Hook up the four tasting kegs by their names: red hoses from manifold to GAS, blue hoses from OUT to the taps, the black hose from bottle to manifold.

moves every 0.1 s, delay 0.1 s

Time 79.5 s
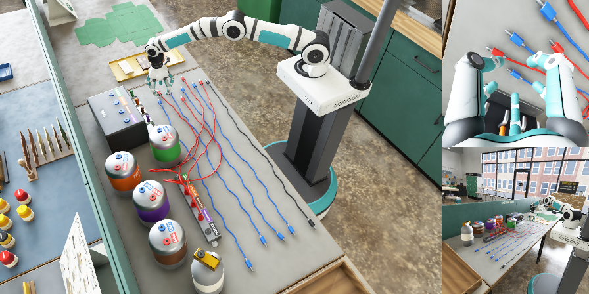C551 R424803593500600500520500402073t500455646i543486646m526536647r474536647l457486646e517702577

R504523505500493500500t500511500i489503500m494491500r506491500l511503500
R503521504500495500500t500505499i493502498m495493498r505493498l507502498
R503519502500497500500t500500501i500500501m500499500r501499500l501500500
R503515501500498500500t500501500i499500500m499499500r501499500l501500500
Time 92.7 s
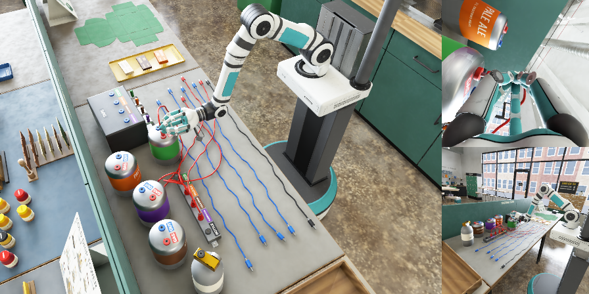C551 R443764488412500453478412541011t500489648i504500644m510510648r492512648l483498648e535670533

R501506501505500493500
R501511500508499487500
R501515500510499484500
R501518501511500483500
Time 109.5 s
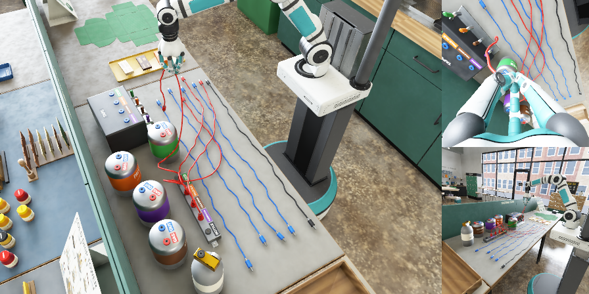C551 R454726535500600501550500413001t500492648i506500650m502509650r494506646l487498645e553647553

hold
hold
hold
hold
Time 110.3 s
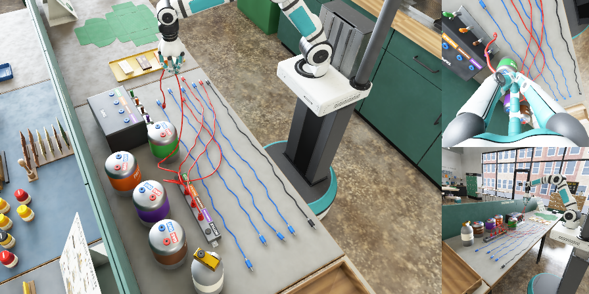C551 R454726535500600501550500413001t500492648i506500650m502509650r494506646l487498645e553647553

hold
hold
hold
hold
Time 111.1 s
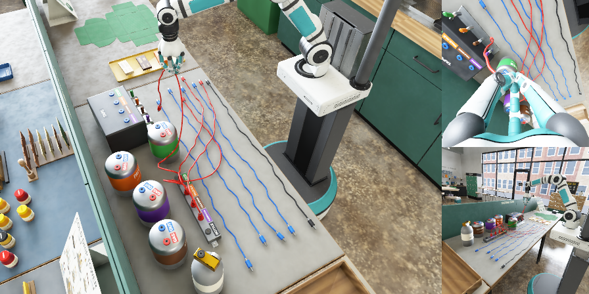C551 R454726535500600501550500413001t500492648i506500650m502509650r494506646l487498645e553647553

hold
hold
hold
hold
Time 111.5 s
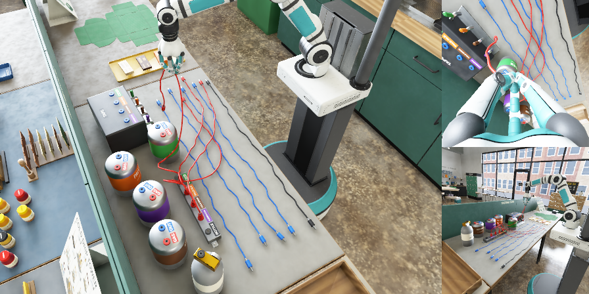C551 R454726535500600501550500413001t500492648i506500650m502509650r494506646l487498645e553647553

hold
hold
hold
hold
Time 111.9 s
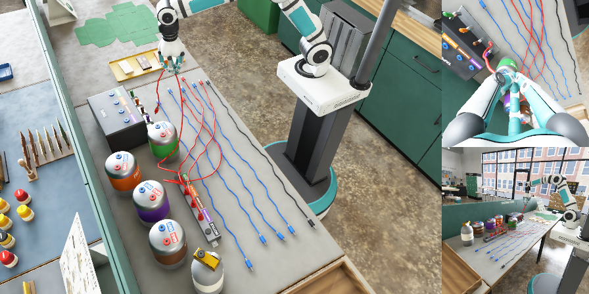C551 R454726535500600501550500413001t500492648i506500650m502509650r494506646l487498645e553647553

hold
hold
hold
hold
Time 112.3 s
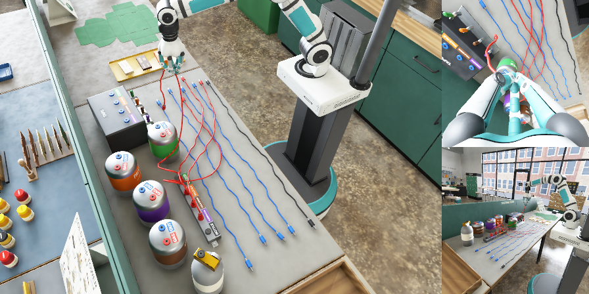C551 R454726535500600501550500413001t500492648i506500650m502509650r494506646l487498645e553647553

hold
hold
hold
hold
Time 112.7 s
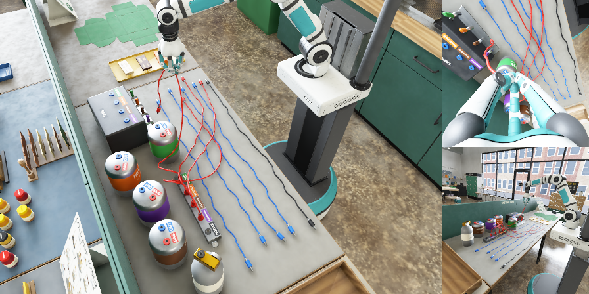C551 R454726535500600501550500413001t500492648i506500650m502509650r494506646l487498645e553647553

hold
hold
hold
hold
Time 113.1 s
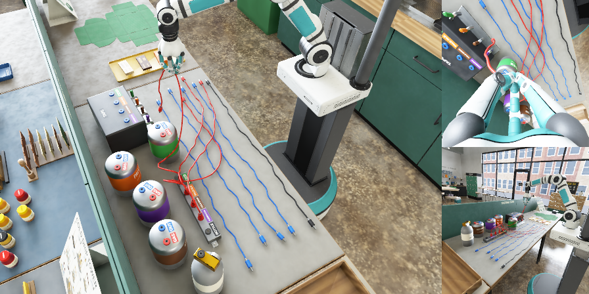C551 R454726535500600501550500413001t500492648i506500650m502509650r494506646l487498645e553647553

hold
hold
hold
hold
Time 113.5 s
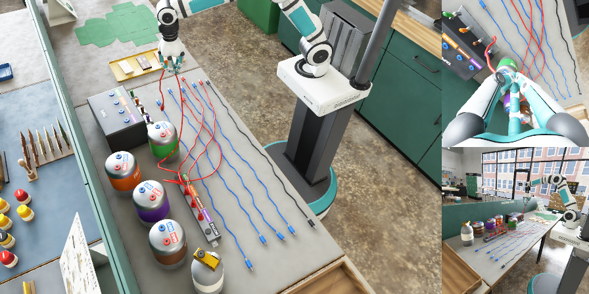C551 R454726535500600501550500413001t500492648i506500650m502509650r494506646l487498645e553647553

hold
hold
hold
hold
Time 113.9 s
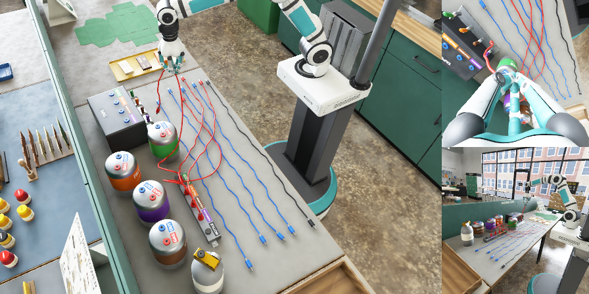C551 R454726535500600501550500413001t500492648i506500650m502509650r494506646l487498645e553647553

hold
hold
hold
hold
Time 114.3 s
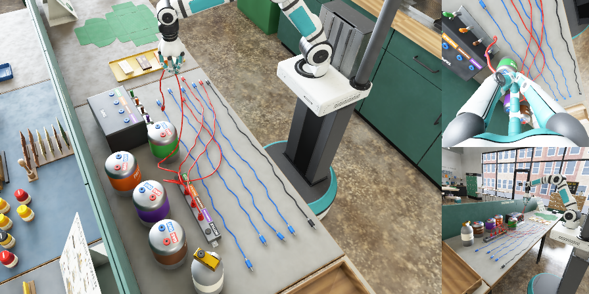C551 R454726535500600501550500413001t500492648i506500650m502509650r494506646l487498645e553647553

hold
hold
hold
hold
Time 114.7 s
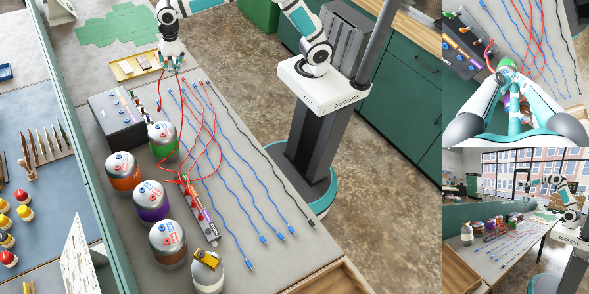C551 R454726535500600501550500413001t500492648i506500650m502509650r494506646l487498645e553647553

hold
hold
hold
hold
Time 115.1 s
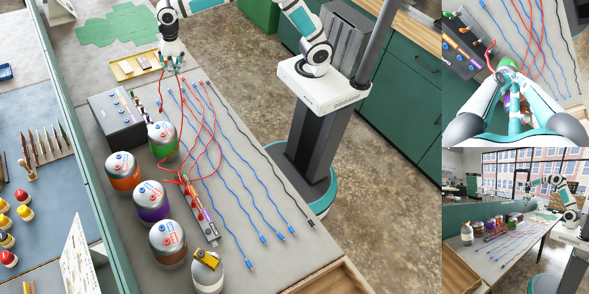C551 R454726535500600501550500413001t500492648i506500650m502509650r494506646l487498645e553647553

hold
hold
hold
hold
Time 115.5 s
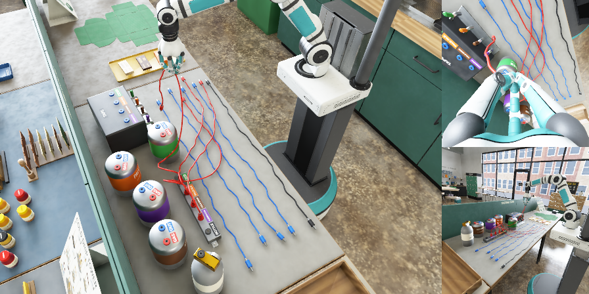C551 R454726535500600501550500413001t500492648i506500650m502509650r494506646l487498645e553647553

hold
hold
hold
hold
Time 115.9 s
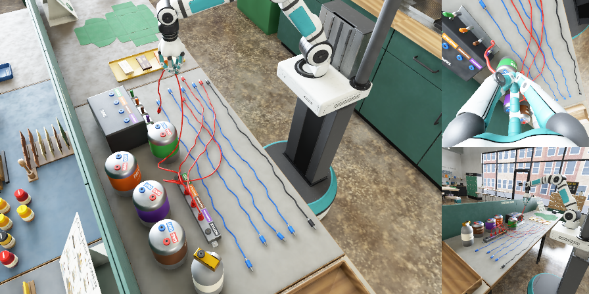C551 R454726535500600501550500413001t500492648i506500650m502509650r494506646l487498645e553647553

hold
hold
hold
hold
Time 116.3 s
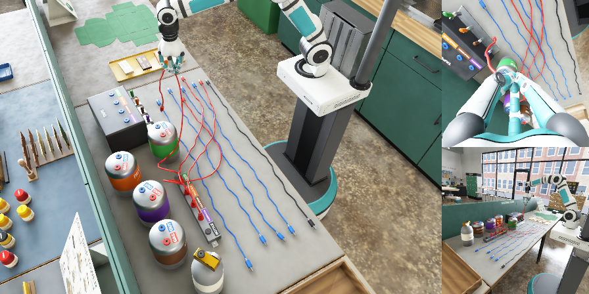C551 R454726535500600501550500413001t500492648i506500650m502509650r494506646l487498645e553647553

hold
hold
hold
hold
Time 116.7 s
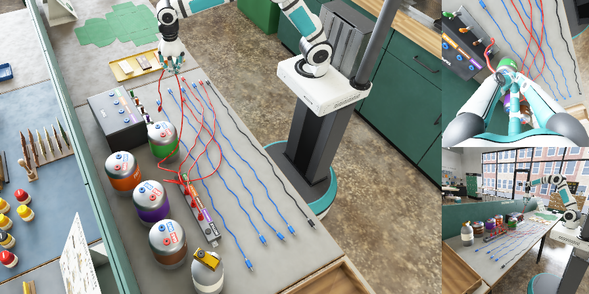C551 R454726535500600501550500413001t500492648i506500650m502509650r494506646l487498645e553647553

hold
hold
hold
hold
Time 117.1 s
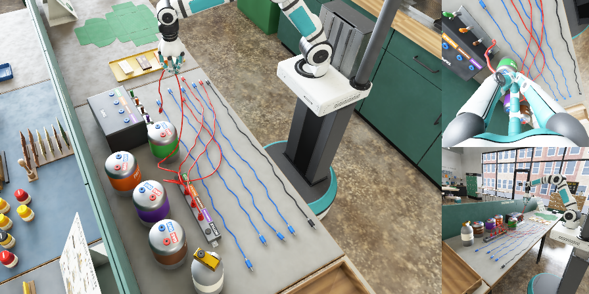C551 R454726535500600501550500413001t500492648i506500650m502509650r494506646l487498645e553647553

hold
hold
hold
hold
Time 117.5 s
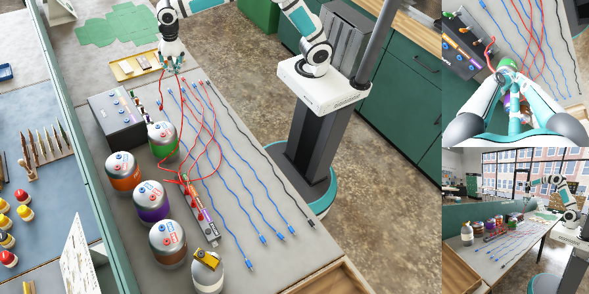C551 R454726535500600501550500413001t500492648i506500650m502509650r494506646l487498645e553647553

hold
hold
hold
hold
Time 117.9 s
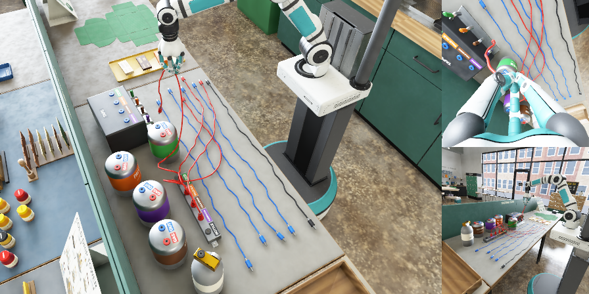C551 R454726535500600501550500413001t500492648i506500650m502509650r494506646l487498645e553647553

hold
hold
hold
hold
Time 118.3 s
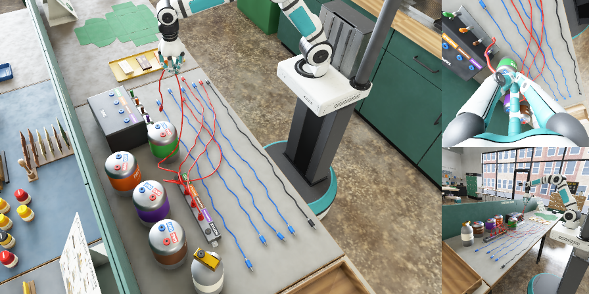C551 R454726535500600501550500413001t500492648i506500650m502509650r494506646l487498645e553647553

hold
hold
hold
hold
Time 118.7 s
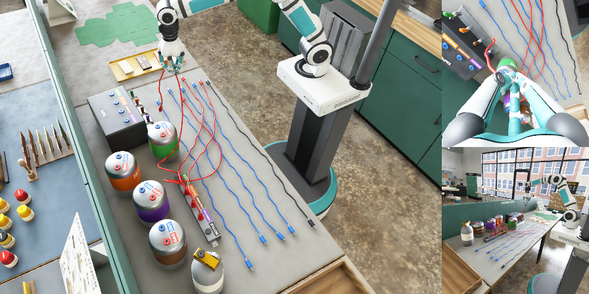C551 R454726535500600501550500413001t500492648i506500650m502509650r494506646l487498645e553647553

hold
hold
R499501506500505500500
R496503511500510500500
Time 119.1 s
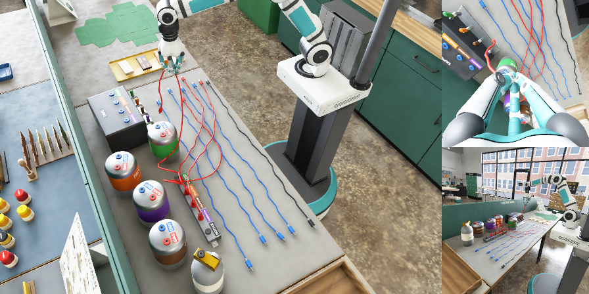C551 R454726536500600501549500413001t500492648i506500650m502509650r494506646l487498645e553647553

R493506517499514500500
R492510521500518500500
R491513524500520501500
R489515525500521501500
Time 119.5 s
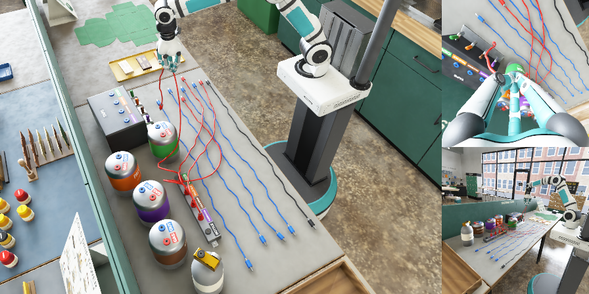C551 R450730543500600500527500404001t500492648i506500650m502509650r494506646l487498645e550648555

R490518525500522500500
R491519523500520500500
R493517518500516501500
R495515514501512501500
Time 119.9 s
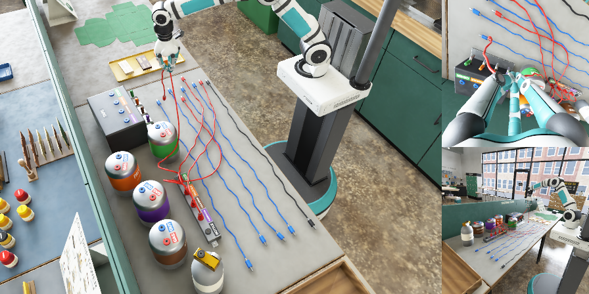C551 R445739554500600500493500400001t500492648i506500650m502509650r494506646l487498645e544653560

R498512508501507500500
R500510503
R501511500
R502514499
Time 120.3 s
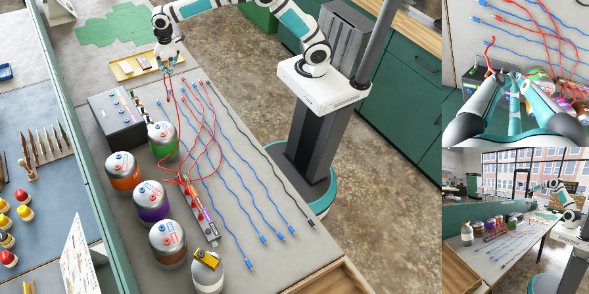C551 R444744556500600501487501401001t500492648i506500650m502509650r494506646l487498645e543654560

R506514492
R511512484
R514510480
R515511479
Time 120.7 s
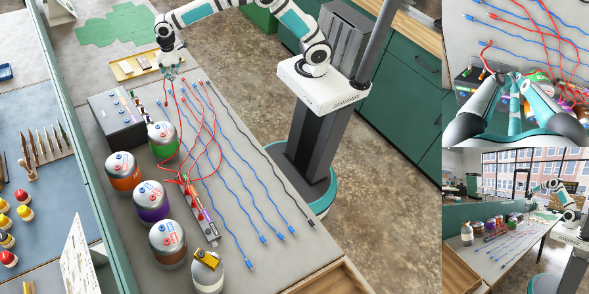C551 R447750552500600501487501401001t500492648i506500650m502509650r494506646l487498645e543654559

R516515477
R518519473
R519521471
R519521472
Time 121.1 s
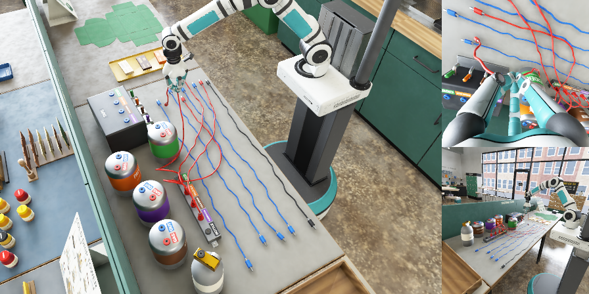C551 R454758540500600501487501401001t500492648i506500650m502509650r494506646l487498645e545652554

R517523474
R516524476
R515525478
R514525478
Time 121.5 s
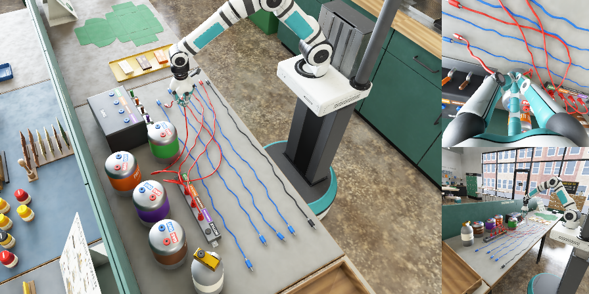C551 R461769529500600501487501401001t500492648i506500650m502509650r494506646l487498645e546652549

R514525477
R514526477
R515530477
R515534476
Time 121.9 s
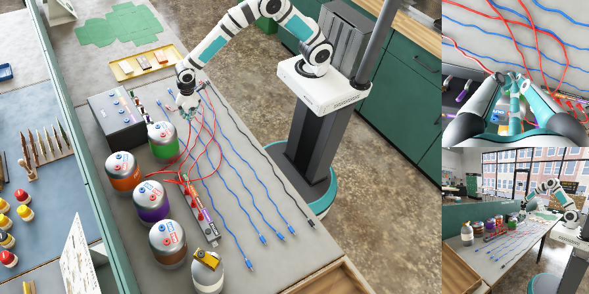C551 R467781518500600501487501401001t500492648i506500650m502509650r494506646l487498645e544655544

R515536476
R514536477
R512530481
R509523485
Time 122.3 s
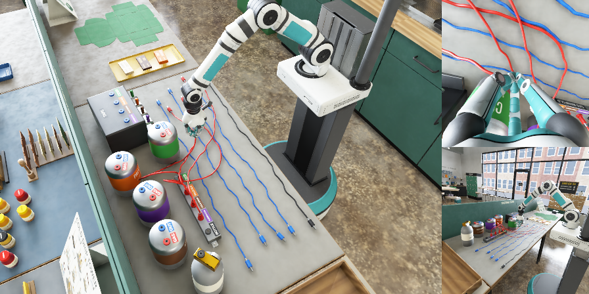C551 R473797507500600501487501401001t500492648i506500650m502509650r494506646l487498645e541662536

R508520487499500500500
R508520487
R508518487
R507514488
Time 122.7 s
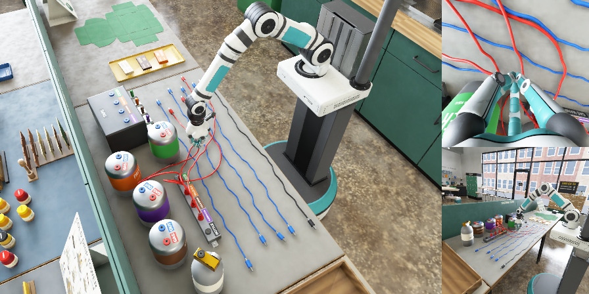C551 R477807501500600501487501401001t500492648i506500650m502509650r494506646l487498645e538667531

R505507493
R502501498
hold
hold
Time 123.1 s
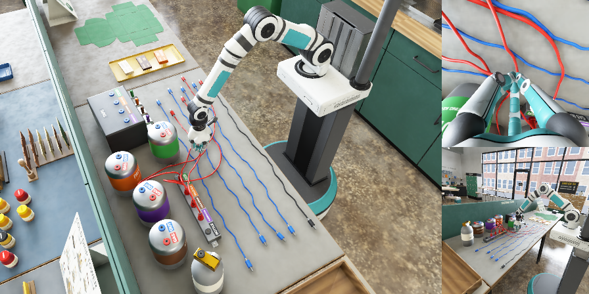C551 R478810498500600500487500401001t500492648i506500650m502509650r494506646l487498645e538670529

hold
Rt500523484i466509474m482470473r517479479l525505481
Rt500510491i481504485m491482484r509490488l514502489
Rt500484499i509495497m509507496r493512499l489494499
Rt500465501i533488499m522525498r481528501l472489502
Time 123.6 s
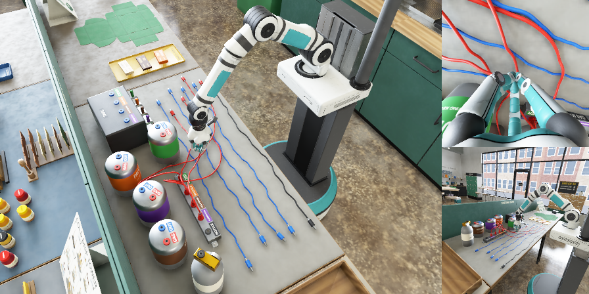C551 R478810498500600500487500401002t500491647i506499649m503509649r494506644l487497645e538670529

Rt500464500i537487498m522525498r479533503l469489502
Rt500472499m518523501r484525503l473491502
Rt500490498m509512499r493511500l488496500
Rt500499499i506498499m504505500r498503500l497499500
